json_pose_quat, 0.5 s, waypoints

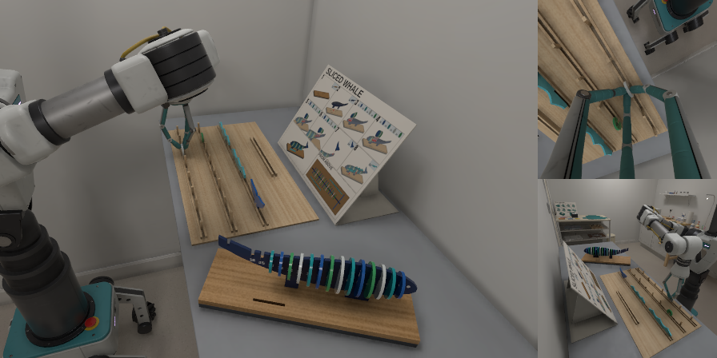R 451 148 895, 0 0 -100, -50 87 0, 4, tips 0 -8 200, 10 6 200, -6 2 200. Base. Camera 386 -779 1429, 29 76 -59, 95 -32 5
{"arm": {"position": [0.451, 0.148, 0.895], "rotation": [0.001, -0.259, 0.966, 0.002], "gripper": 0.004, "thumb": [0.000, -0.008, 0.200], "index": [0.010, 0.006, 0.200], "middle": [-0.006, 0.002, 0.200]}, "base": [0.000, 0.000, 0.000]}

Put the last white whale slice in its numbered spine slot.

{"arm": {"position": [0.451, 0.148, 0.925], "gripper": 0.006, "thumb": [0.000, 0.006, 0.194], "index": [-0.008, -0.005, 0.192], "middle": [0.011, -0.006, 0.192]}}
